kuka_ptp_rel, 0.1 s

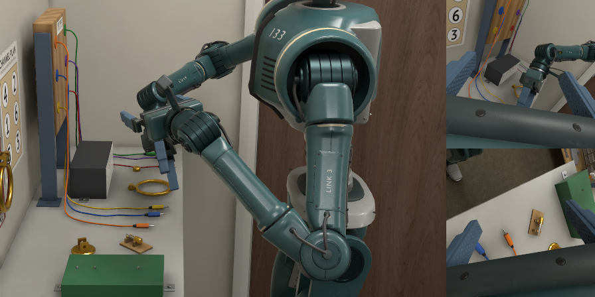R joints 50 51 -74 114 -81 58 53, 333 -69 120, -21 67 -71, 17 74 65, 110. L joints -2 30 -1 140 -96 54 -22, 364 84 329, 42 -90 -7, -89 -43 17, 110. Torso joints 507. Base. Camera 307 1507 763, -6 -94 -34, -100 5 4

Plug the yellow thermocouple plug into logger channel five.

R: PTP_REL {A1 1.15, A2 -0.78, A3 -0.95, A4 0.24, A5 -4.06, A6 3.25, A7 1.27}
L: PTP_REL {A1 0.52, A2 0.11, A3 0.02, A4 0.18, A5 -0.16, A6 0.16, A7 0.77}
SET_torso({t1 -2.8})
